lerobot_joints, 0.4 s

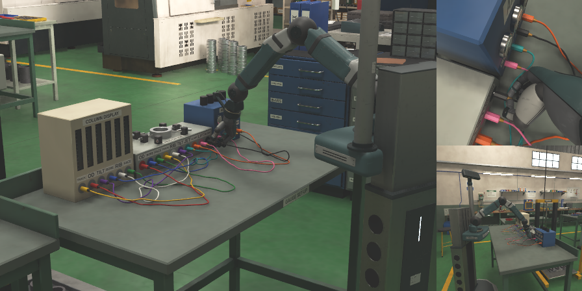R joints -21 48 90 24 111, 644 249 30, 21 68 -70, 18 -73 -66, 0, tips 14 38 105, 19 55 108, 7 44 66. Torso joints 665. Base. Camera -1464 1603 767, 80 -52 -28, -55 -84 0
{"j1.pos": -20.8, "j2.pos": 48.3, "j3.pos": 90.3, "j4.pos": 24.1, "j5.pos": 110.8, "grip.pos": 0, "thumb_x.pos": 13.8, "thumb_y.pos": 37.6, "thumb_z.pos": 104.7, "index_x.pos": 18.8, "index_y.pos": 54.5, "index_z.pos": 108.3, "middle_x.pos": 6.7, "middle_y.pos": 44.5, "middle_z.pos": 66.1, "t1.pos": 665.2, "forward.pos": 0.0, "left.pos": 0.0, "turn_left.pos": 0.0}

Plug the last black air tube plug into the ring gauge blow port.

{"j1.pos": -20.9, "j2.pos": 49.9, "j3.pos": 87.2, "j4.pos": 25.4, "j5.pos": 110.7, "grip.pos": 0, "thumb_x.pos": 17.6, "thumb_y.pos": 40.2, "thumb_z.pos": 104.2, "index_x.pos": 19.4, "index_y.pos": 49.4, "index_z.pos": 106.1, "middle_x.pos": 6.7, "middle_y.pos": 44.4, "middle_z.pos": 65.5, "t1.pos": 665.1, "forward.pos": -0.1, "left.pos": 0.0, "turn_left.pos": 0.0}
